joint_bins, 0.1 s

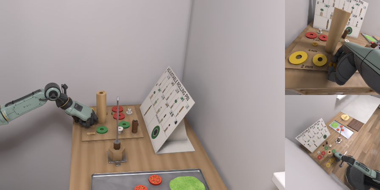R joints 9 7 104 -6 -71 38, 643 -82 808, 20 24 -95, 75 -66 0, 10, tips 23 35 129, 24 75 131, 8 53 83, -14 48 75. Torso joints 619. Camera 192 -1276 1643, 49 74 -46, 85 -52 6

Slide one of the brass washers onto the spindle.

129 129 132 128 122 128 0 128 128 128 128 128 128 128 128 127 128 129 127 128
